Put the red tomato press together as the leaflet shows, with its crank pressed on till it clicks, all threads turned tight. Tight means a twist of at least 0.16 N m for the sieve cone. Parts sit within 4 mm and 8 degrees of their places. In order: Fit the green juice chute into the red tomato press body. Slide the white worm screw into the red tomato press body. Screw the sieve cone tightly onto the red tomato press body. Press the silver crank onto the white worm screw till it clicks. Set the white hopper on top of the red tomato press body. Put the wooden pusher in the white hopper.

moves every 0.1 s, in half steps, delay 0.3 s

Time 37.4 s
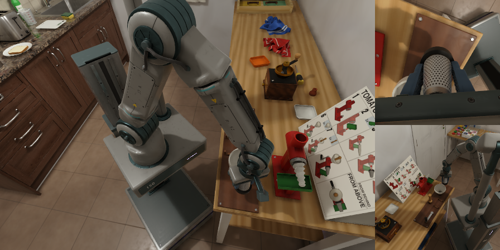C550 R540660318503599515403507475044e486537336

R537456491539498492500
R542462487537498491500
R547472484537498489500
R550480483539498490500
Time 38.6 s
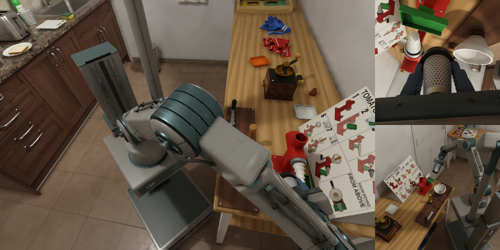C550 R570645308516555582409540490044e498564300

R534514486537500491500
R524526491537500489500
R513538500539500490500e507602458
R505544510537500491500e493600458
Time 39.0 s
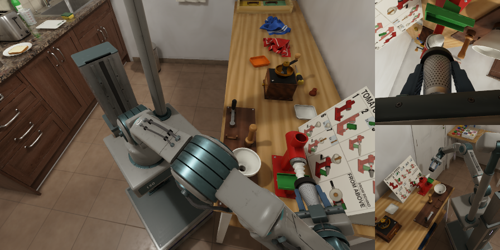C550 R579646304518530594412547502044e504583289

R507536536528500492500e490570472
R510522558516500495500e499530491
R512510561507500498500
R508504547
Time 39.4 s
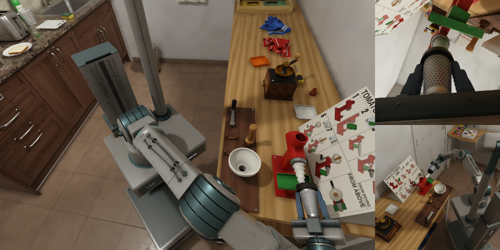C550 R582654307519504598415551515044e504603281

R504500525
R501498509
hold
hold
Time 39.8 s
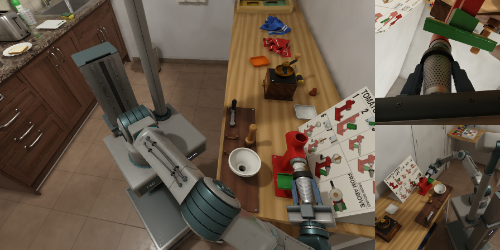C550 R583656317519501598416551516044e505602282

hold
R501502509499500491500
R500506519497500482500
R501508528496500480500
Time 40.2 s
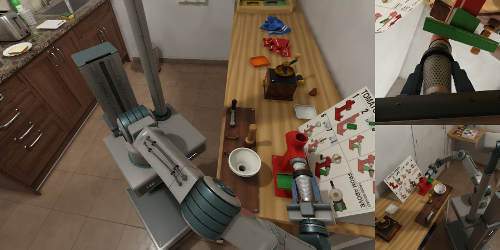C550 R584656317519501598416552516044e505602282

R501506530496500482500e497502497
R502502532e492508491
R505500531497500497500e487510487
R504498525e489506490
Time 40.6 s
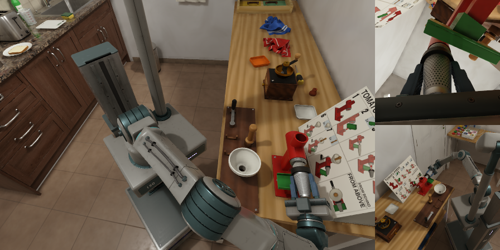C550 R584657323519501598423563514044e505603282

R504498520e496506494
R502500513
R501498504504500508500
R501498504511500544500
